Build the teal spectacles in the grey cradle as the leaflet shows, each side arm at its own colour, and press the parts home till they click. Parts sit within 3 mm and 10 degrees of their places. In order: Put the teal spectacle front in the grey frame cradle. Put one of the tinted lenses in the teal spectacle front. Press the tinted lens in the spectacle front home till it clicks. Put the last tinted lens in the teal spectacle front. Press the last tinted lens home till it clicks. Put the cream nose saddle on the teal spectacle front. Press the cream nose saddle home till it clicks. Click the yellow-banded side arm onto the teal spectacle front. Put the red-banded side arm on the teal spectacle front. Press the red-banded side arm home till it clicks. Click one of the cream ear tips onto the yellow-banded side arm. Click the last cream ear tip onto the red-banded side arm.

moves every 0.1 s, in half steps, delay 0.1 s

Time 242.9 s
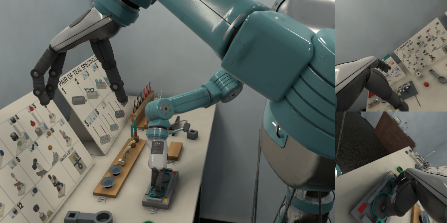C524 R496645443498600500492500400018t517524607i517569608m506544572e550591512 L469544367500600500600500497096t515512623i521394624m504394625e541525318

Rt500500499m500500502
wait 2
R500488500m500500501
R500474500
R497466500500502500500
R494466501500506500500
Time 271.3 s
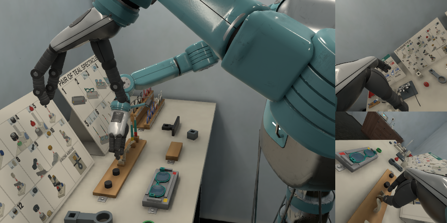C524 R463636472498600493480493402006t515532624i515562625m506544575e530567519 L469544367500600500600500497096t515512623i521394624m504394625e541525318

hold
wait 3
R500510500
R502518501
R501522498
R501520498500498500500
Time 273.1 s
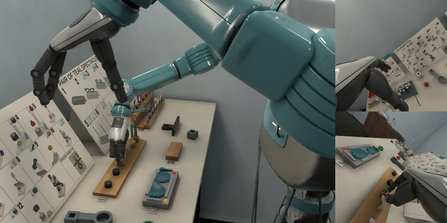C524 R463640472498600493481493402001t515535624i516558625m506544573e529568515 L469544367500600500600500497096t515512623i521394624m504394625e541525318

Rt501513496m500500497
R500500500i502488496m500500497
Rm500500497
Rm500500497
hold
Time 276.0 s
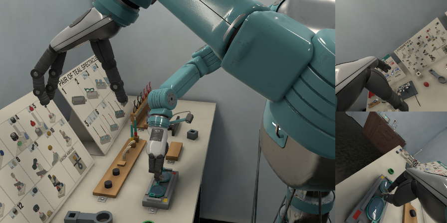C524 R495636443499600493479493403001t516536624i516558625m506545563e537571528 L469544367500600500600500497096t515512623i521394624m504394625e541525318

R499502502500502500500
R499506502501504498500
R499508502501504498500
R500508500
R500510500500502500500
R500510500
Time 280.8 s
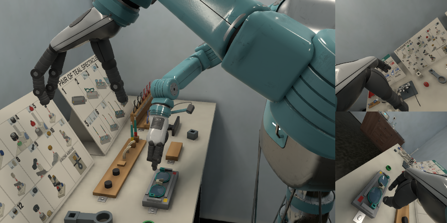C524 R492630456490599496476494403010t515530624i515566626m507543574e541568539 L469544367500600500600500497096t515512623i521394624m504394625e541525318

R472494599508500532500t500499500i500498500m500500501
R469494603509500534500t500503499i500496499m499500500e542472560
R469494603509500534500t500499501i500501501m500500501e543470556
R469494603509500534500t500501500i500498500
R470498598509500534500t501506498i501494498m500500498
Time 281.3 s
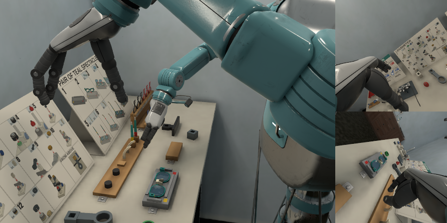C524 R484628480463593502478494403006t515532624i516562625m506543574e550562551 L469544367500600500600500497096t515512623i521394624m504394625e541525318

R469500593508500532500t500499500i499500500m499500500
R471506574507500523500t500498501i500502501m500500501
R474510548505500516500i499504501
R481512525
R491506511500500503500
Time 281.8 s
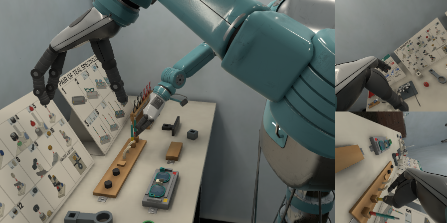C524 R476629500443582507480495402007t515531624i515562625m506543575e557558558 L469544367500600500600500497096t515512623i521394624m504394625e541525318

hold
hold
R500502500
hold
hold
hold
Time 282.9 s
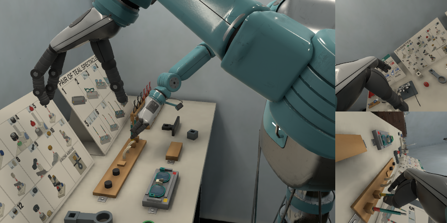C524 R472633500443582507480495402007t515531624i515562625m506543575e554558556 L469545367500600500600500497096t515512623i521394624m504394625e541525318

R496504502
hold
Rt500503500i500498500
Rt500505500i500496500
Rt500505500
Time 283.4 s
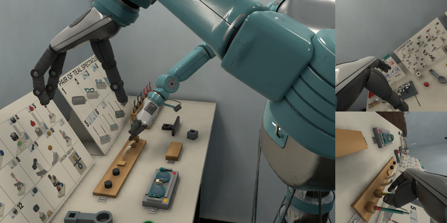C524 R471634500443582507480495402004t515534624i515561625m506543575e553559555 L469544367500600500600500497096t515512623i521394624m504394625e541525318

Rt500505500i501496500
Rt500505500i501496500
Rt500505500i501496500
Rt500503500i500496500
Ri500499500
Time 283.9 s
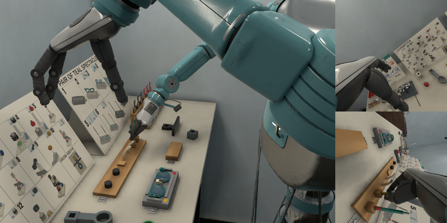C524 R471634500443582507480495402000t515539625i516556626m506543575e553559555 L469544367500600500600500497096t515512623i521394624m504394625e541525318

Rt500506498i500496498m500500499
Rt501510497i501492497m500500497
Rt501512495i501490496
Rt501511496m500500497
Rt501511496m500500497
Ri502490497m500500497
Rm500500497
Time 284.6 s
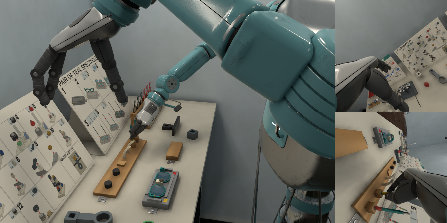C524 R471634500443582507480495402000t515540624i516555625m507544569e553559555 L469544367500600500600500497096t515512623i521394624m504394625e541525318

hold
R500492500m500500497
R500480500
R500466500m500500497
R500460500
R500456500m500501498
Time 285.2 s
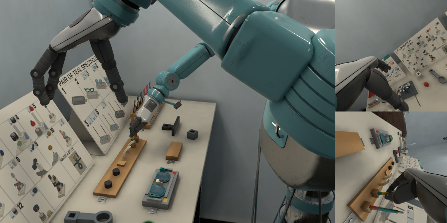C524 R471629500443582507480495402000t515540624i517555626m507544565e554556557 L469544367500600500600500497096t515512623i521394624m504394625e541525318

R500452500500498500500
R502458494
R506472479500500500500
R512486459
R521494433
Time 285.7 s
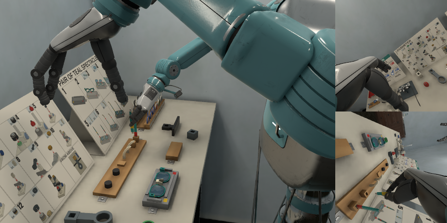C524 R471620499443582507480495402000t515540624i517555626m507545564e555553559 L469544367500600500600500497096t515512623i521394624m504394625e541525318

R527498412497500500500
R527498402
R528500398499502502500
R529500396499502502500
R531500397
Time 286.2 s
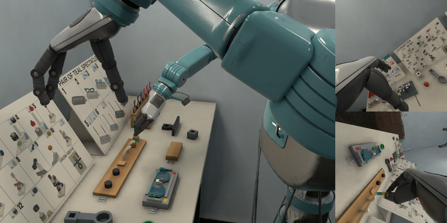C524 R478619476443582507480494402000t515540624i517555626m507545564e552565551 L469544367500600500600500497096t515512623i521394624m504394625e541525318

R531500397497502500500
R532500396
R531500397499502502500e482546428
R529500396498500503500
R529502399
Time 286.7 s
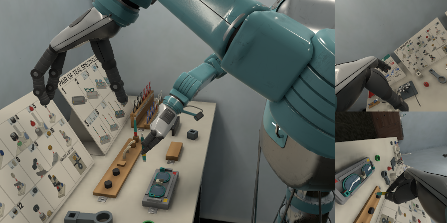C524 R486619449442581506478492403000t515540624i517555626m507545564e548579535 L469544367500600500600500497096t515512623i521394624m504394625e541525318

R528512411499500502500
R521524430
R514532455
R507538478
R503532492t502511497i501490496m500500499
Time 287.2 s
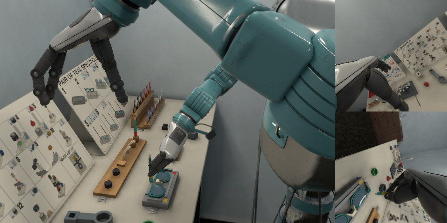C524 R492623428441581506478491403000t515540624i517555626m507545564e548588517 L469544367500600500600500497096t515512623i521394624m504394625e541525318

R501516498
R500504500
hold
hold
hold
hold
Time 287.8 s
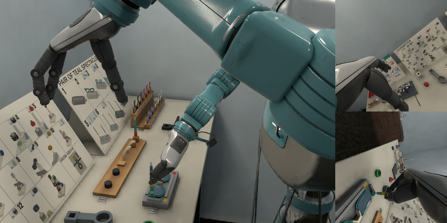C524 R492627427441581506478491403000t515540625i516555625m507545563e549589516 L469544367500600500600500497096t515512623i521394624m504394625e541525318

hold
R500502500498500499500
R499506502496500499500
R499510504496500499500
R499510502
R500512500
R501512498
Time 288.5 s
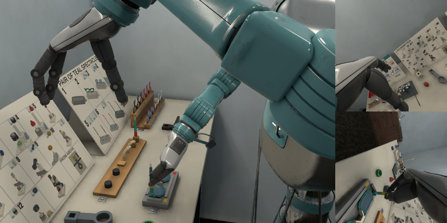C524 R492629428442581504478489403000t515540625i516555625m507545563e550589517 L469544367500600500600500497096t515512623i521394624m504394625e541525318

R500510500
hold
hold
R500500500
hold
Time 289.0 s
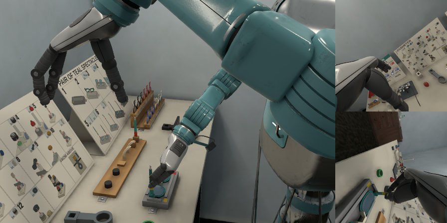C524 R492630428442581503478488403000t515540625i516555625m507545563e551590516 L469544367500600500600500497096t515512623i521394624m504394625e541525318

hold
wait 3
R502502501t503516494i502485494m500500501
R500506503t504525489i504477489
R502510504t505527487i505475487
R501514506i505474487m500500499
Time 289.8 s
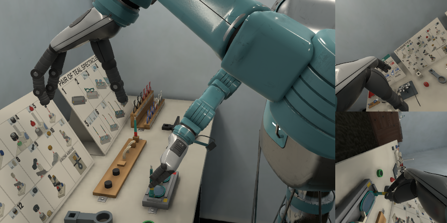C524 R492630428442581503478488403000t515542624i517555625m507545564e551590517 L469544367500600500600500497096t515512623i521394624m504394625e541525318

R502518507
R501520508501500498500
R501522508
hold
hold
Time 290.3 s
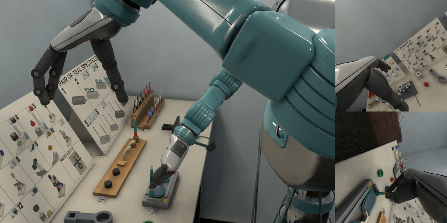C524 R492631428441581502479487403000t513543624i516555626m507545563e552590517 L469544367500600500600500497096t515512623i521394624m504394625e541525318

R501510506
R501502506t506518493i504479491
R501502506t502506498i501493498
R499502504t499500500i500501500
Rt499499500i500501500
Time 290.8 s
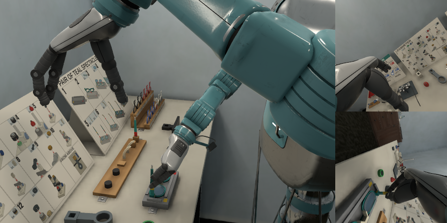C524 R493631428442581503478488403000t513542624i516556626m507545563e551590517 L469545367500600500600500497096t515512623i521394624m504394625e541525318

Rt500498500i500501500
Rt500497499i500501499
Rt501493500i500504499m500500502
Rt502492501i500505499
Rt502493501i500505499m500499507
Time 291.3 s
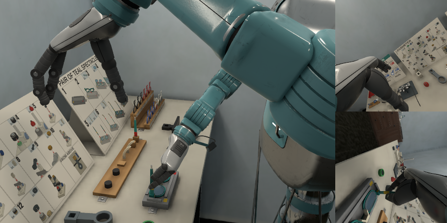C524 R493631429442581503478489403000t513539623i516561626m507545563e551590518 L469544367500600500600500497096t515512623i521394624m504394625e541525318

Ri499501500m500499504
R501498498i500499500m500499506
R514490495i500498500m499500505
R528478493i500498500m499500505
R530458493m500500502
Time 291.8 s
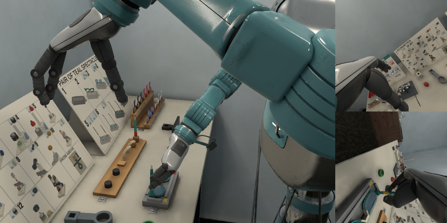C524 R494631429442581503478489403006t515532624i516564625m507543571e552590518 L469544367500600500600500497096t515512623i521394624m504394625e541525318

R525442497m500500501
R514430501m500500501
R504426508
R494438528
R487456550
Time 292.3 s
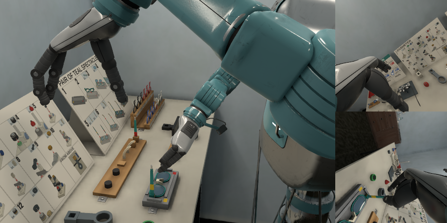C524 R499614429442581503478488403006t515532624i515562625m506543574e549587521 L469544367500600500600500497096t515512623i521394624m504394625e541525318

R480476578501500498500
R475490599503498500500
R473498611503498500500
R474500613503500500500
R472500612
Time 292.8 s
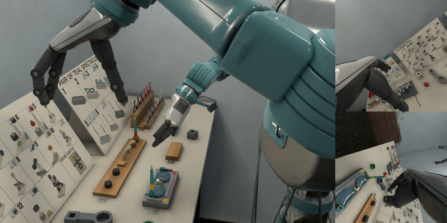C524 R494609450442581504479490403006t515532624i515562625m506543574e551579538 L469544367500600500600500497096t515512623i521394624m504394625e541525318

R472502612503500500500
R472502612
R472500612503500500500
R474502613504500498500
R475502612
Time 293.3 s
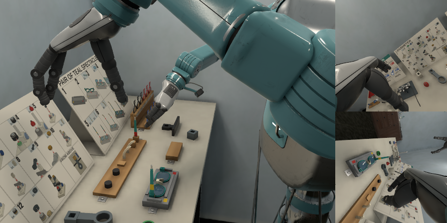C524 R486609479442581506479492403006t515532624i515562625m506543574e560562558 L469544367500600500600500497096t515512623i521394624m504394625e541525318

R473504608
R475510599501500498500
R482526577503498500500
R488544551
R495566526501500498500e490514493
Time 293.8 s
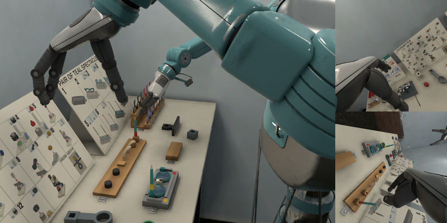C524 R480613507443582507480494402006t515532624i515562625m506543574e566551565 L469544367500600500600500497096t515512623i521394624m504394625e541525318

R497578510
R492568504
R488550503
R490526503
hold
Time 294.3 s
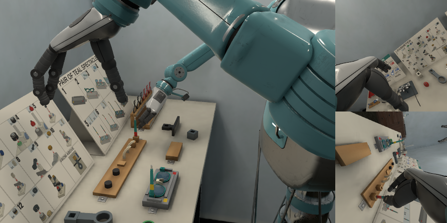C524 R478628510443582507480494402006t515532624i515562625m506543574e563556562 L469544367500600500600500497096t515512623i521394624m504394625e541525318

hold
hold
hold
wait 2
R490510500
R480518500
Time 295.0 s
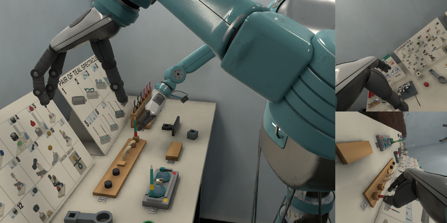C524 R477630510443582507480495402006t515532624i515562625m506543574e562558561 L469544367500600500600500497096t515512623i521394624m504394625e541525318

R477524500
R480522503
R489514501
R496504502502500501500
hold
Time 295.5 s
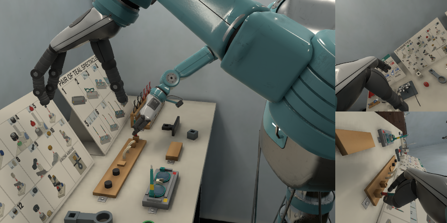C524 R473634510443582507480495402006t515532624i515562625m506543574e560562558 L469544367500600500600500497096t515512623i521394624m504394625e541525318

R500500500t500502500i500498500
Rt500505500i500496500
Ri500496500
Rt500505500i500495500
Rt500504500i500495500
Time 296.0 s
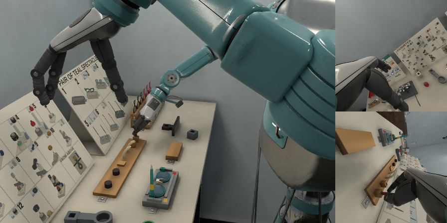C524 R473634510443582508480495402000t515537624i516558625m506543574e560562558 L469544367500600500600500497096t515512623i521394624m504394625e541525318

Rt500504500i500495500
Rt500505500i500495500
Rt501503499i501497499
Rt501507497i501493497m500500498
Rt501510496i502489495m500500497
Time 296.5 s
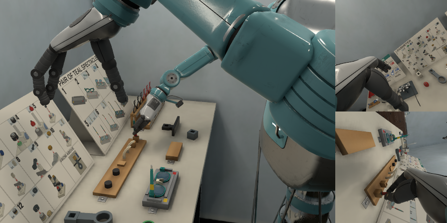C524 R473634510443582508480495402000t515539625i516554626m506543574e560562558 L469544367500600500600500497096t515512623i521394624m504394625e541525318

Rt501512496i501492496m500500497
Rm500500497
Rm500500497
Rt502509496m500500497
hold
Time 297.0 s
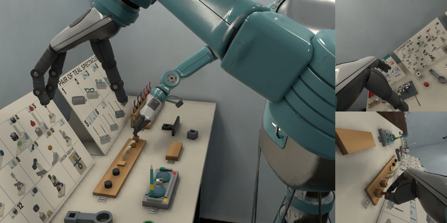C524 R473634510443582508480495402000t515540624i516555625m506543569e560562558 L469544367500600500600500497096t515512623i521394624m504394625e541525318

Ri502490496m500500497
R500492500
R500478500t501509497m500500497
R500466500
R500458500i501491497m500501497
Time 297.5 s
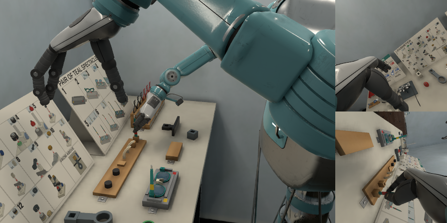C524 R473630510443582508480495402000t515540624i517554625m506544565e560559559 L469544367500600500600500497096t515512623i521394624m504394625e541525318

R502460497
R504464488
R514476468
R527488445497500500500
R538498424
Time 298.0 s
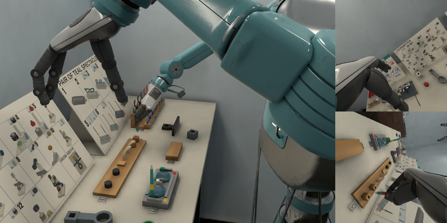C524 R476623504443582507480495402000t515540623i516554625m506545563e561555561 L469544367500600500600500497096t515512623i521394624m504394625e541525318

R546502410
R549502404499500502500
R549502404498500503500
R547502402
R546502404497502500500
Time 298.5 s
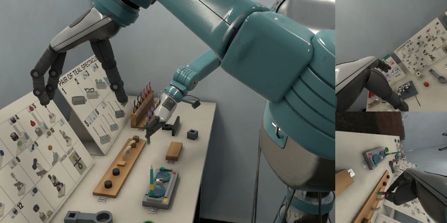C524 R488623479442581506480493402000t515540623i516554625m506545563e563569555 L469544367500600500600500497096t515512623i521394624m504394625e541525318

R545504408497502500500
R542508416
R533514434499500502500
R522520459
R510518480
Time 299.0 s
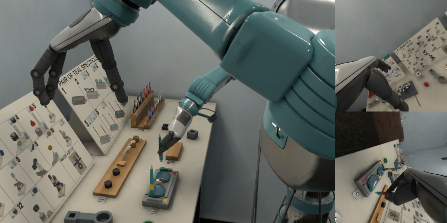C524 R497625461441581505479491403000t515540623i516554625m506545563e564582545 L469544367500600500600500497096t515512623i521394624m504394625e541525318

R504510495
hold
hold
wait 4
R500502500
R500506500498502499500
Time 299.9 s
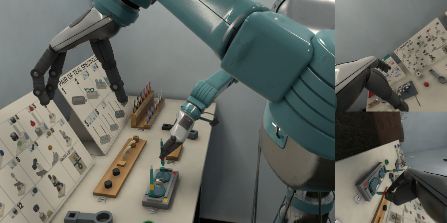C524 R498627459441581505479491403000t515540623i516554625m506545563e565584543 L469544367500600500600500497096t515512623i521394624m504394625e541525318

R502510501
R502512501
R499512502
R500512500
R502512501t503508498i502490496
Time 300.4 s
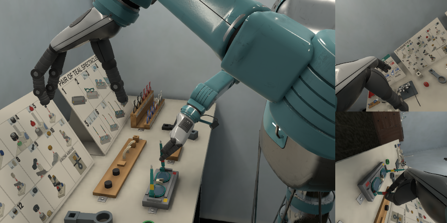C524 R498629459441581505478490403000t514540623i516554625m506545563e566585542 L469544367500600500600500497096t515512623i521394624m504394625e541525318

R502498501
hold
R499500502500500500500
hold
hold
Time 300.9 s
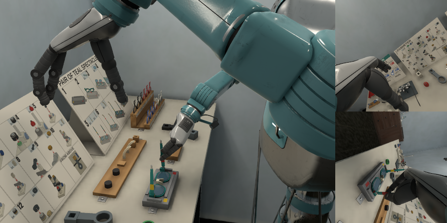C524 R498629459442581505478490403000t514540624i517554625m506545563e566584543 L469544367500600500600500497096t515512623i521394624m504394625e541525318

hold
R502504501t504516494i502484493m500500501
R502508501t505524489i504476488
R500512503t505525489
R502514504t506524489i505475487m500500499
R504518505
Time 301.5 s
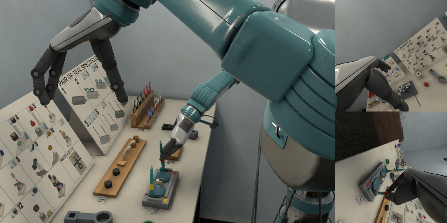C524 R498630460441581504479490403000t514541623i517554625m506545564e567585543 L469544367500600500600500497096t515512623i521394624m504394625e541525318

R505522506
R505524506
R504528508
R504528508t509522490
Rt507522490
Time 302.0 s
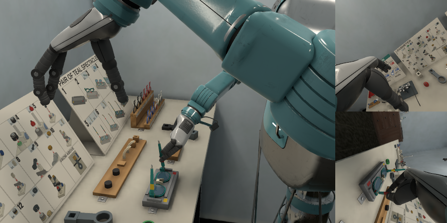C524 R498632460441580504479489403000t511542623i516555625m506545563e568585543 L469545367500600500600500497096t515512623i521394624m504394625e541525318

hold
hold
hold
R502510504
R503506502
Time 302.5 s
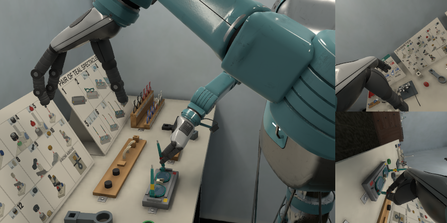C524 R498632460441581504479489403000t511542623i516555625m506545563e568585543 L469544367500600500600500497096t515512623i521394624m504394625e541525318

R502504501
R500502500
hold
hold
R500500503500502500500t506519492i504479490
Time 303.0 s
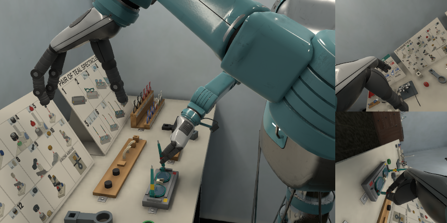C524 R499632460441581504478490403000t512542623i517554625m506545563e567585542 L469544367500600500600500497096t515512623i521394624m504394625e541525318

R502498501502502501500t505516494i503482492
R503498500501506506500t505513495i503484493
R502500497501510511500t504512496i503486495
R505500496501512516500t504511496i501488495
R505500496501514518500t504510497i501489496
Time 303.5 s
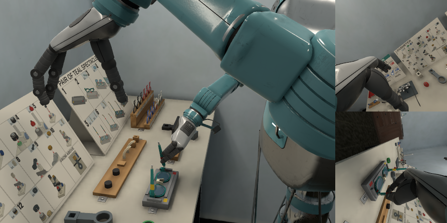C524 R499632460438578508474489404000t512541623i518554625m506545563e573589540 L469544367500600500600500497096t515512623i521394624m504394625e541525318

R504500498499514517500i500490496
R504500498500510513500t504509497
Ri501491496
R500500500500502503500
hold
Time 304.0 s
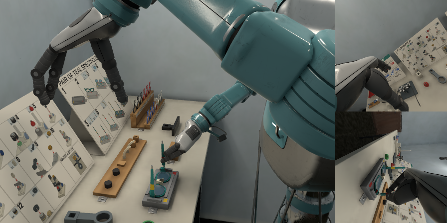C524 R500631460431571514467486407000t511541623i516554625m506545563e580593536 L469544367500600500600500497096t515512623i521394624m504394625e541525318

hold
Ri501491497
hold
hold
R500500500496500502500
